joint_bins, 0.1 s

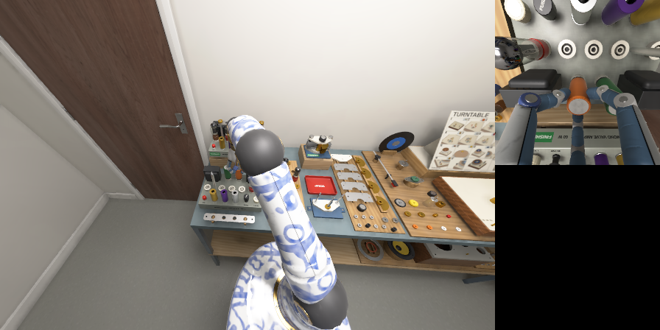R joints -39 40 -22 84 16 58 -46, 541 227 996, 1 0 -100, 50 87 1, 27, tips 0 -20 145, 19 12 145, -19 12 145. Torso joints 590. Base. Head 3 48. Camera 17 154 1613, 67 4 -74, 5 -100 0

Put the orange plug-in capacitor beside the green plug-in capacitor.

128 126 128 128 127 130 128 23 128 128 128 128 128 128 128 128 128 128 128 128 128 128 128
